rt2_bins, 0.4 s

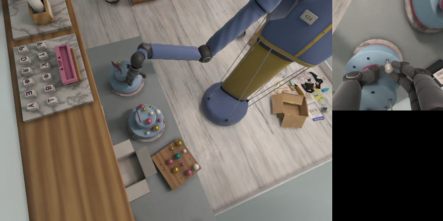R 754 -729 164, 10 -23 -97, 99 12 8, 11, tips 0 -18 175, 15 18 177, -15 15 177. Base. Camera 1157 -250 1262, -31 -13 -94, -57 82 7

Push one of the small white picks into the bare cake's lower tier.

0 128 128 104 128 128 128 255 128 133 126 128 124 126 128 125 126 128 128 128
